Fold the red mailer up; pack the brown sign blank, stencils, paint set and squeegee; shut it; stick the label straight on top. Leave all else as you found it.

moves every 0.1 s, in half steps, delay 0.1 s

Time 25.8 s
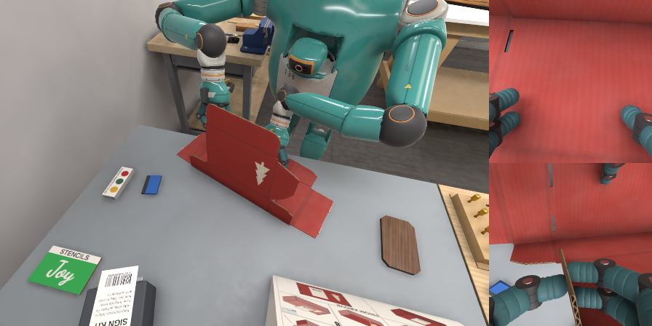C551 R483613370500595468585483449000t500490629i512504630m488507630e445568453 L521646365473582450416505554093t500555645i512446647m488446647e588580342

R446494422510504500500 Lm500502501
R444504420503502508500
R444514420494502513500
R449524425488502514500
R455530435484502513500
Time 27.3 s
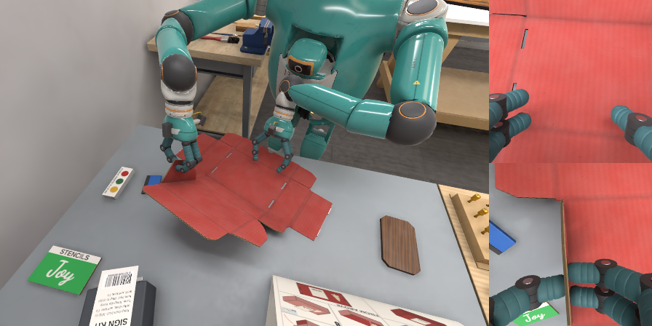C551 R463617341489594467584491447000t500490628i512505629m488505631e455567433 L525636366476585454416505553071t500544644i512456646m488458644e589576340

L522468512515466508500t500496495i500512485m500511487
R500508500 L522492512518450513500t500492491i500512486e504498497
L525498514517446517500t500490488i500503493m500503493e501482496
L525496514517446517500t500492493i500498501m500498501e505484495
L525496514517448517500t500496501i500501500m500501500e512500496
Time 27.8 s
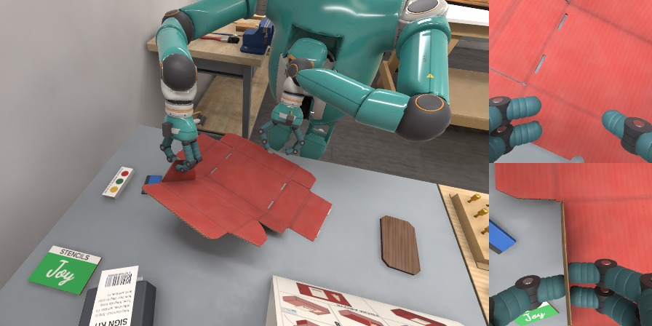C551 R463617341489594467584491447000t500490628i512505629m488505631e455567433 L532629370482590460402489519048t500533633i512468632m488469631e592570338

L524496512517448517500t500506505i500502498m500501499e511496494
L524496512517446517500t500503499m500502498e515500495
R492518489496500503500i500491497m500488491 L524494512517446517500t500499496i500500499m500500499e515498495
R478536467489500508500 L524494512517446517500t500491493i500505498m500505498e517494493
R470554452485500509500 L525496514517448517500t500497497i500500501m500500499e521508494
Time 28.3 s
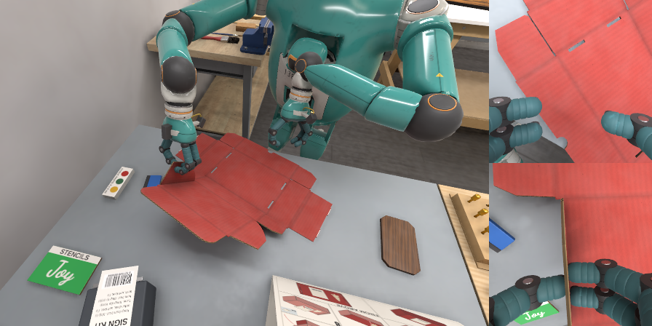C551 R462619339487593465584492447000t500490628i512505629m488505631e455567433 L538627374485593466410474466047t500533631i512469631m488470631e595569337

R469562450485500509500 L524496512517448517500t500498499i500503499m500503499e528520497
R476552465487500508500 L524496512517446517500t500503501i500498501m500498501e528508495
R489528486493500505500 L525494514517446517500t500502500e525494494
L518516511514460514500e524512496
L509558503507482505500i500499500e521540503
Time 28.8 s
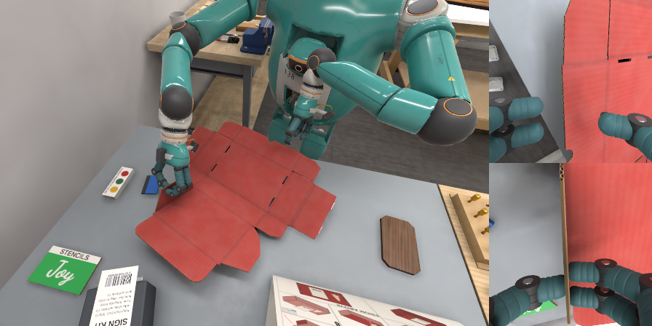C551 R456629330482588456585492448000t500490628i512505631m488504631e460573429 L545626378484595474443470424044t500531630i512470631m488470630e602570335

L502588498e516554510
L497592496500500500500e514550514
L494572491e514536510
L486534476e508510501
L476506464e505490495
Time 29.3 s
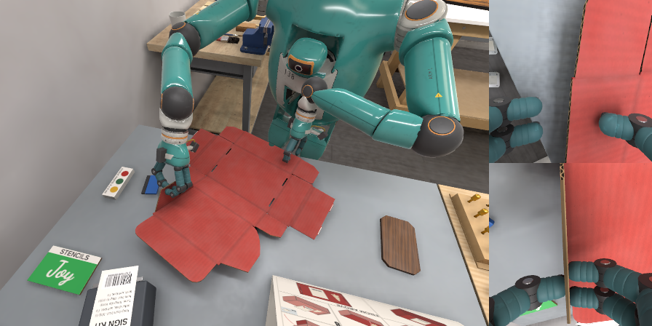C551 R456629330482588456585492448000t500490628i512505631m488504630e459574430 L544646376484596475447471421045t500532629i512470631m488470631e606582337

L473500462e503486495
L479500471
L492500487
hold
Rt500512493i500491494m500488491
